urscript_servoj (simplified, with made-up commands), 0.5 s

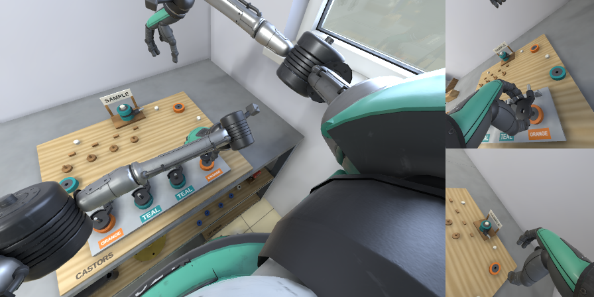R joints 77 39 -54 70 69 -70 -3, 660 -231 265, 0 0 -100, 91 42 1, 62, tips 15 8 124, 24 85 125, 6 85 126, -10 40 66, -22 39 60. L joints 65 -15 -91 83 25 -107 108, 366 -193 102, 1 0 -100, -95 -31 -1, 42, tips 15 -18 124, 24 -74 125, 6 -74 125, -10 -42 56, -22 -41 51. Torso joints 290. Base. Camera 95 -44 555, 45 -37 -81, -58 -82 5
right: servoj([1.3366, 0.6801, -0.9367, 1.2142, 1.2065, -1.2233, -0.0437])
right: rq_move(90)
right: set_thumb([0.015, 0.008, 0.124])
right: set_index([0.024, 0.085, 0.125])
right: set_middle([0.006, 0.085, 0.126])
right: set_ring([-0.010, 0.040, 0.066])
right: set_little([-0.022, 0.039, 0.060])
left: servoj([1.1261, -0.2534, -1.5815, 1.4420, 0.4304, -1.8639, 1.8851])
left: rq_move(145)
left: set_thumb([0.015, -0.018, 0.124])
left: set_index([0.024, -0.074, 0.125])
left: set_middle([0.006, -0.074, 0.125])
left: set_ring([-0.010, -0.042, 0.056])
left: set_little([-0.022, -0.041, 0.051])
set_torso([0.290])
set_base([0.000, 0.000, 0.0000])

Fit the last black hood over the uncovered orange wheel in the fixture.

right: rq_move(89)
right: set_little([-0.021, 0.039, 0.060])
left: servoj([1.1121, -0.2578, -1.5946, 1.4148, 0.4179, -1.8383, 1.8866])
left: rq_move(184)
left: set_thumb([0.015, -0.036, 0.120])
left: set_index([0.023, -0.066, 0.123])
left: set_middle([0.007, -0.066, 0.123])
left: set_ring([-0.011, -0.042, 0.056])
left: set_little([-0.021, -0.041, 0.051])
set_base([0.000, 0.000, 0.0001])
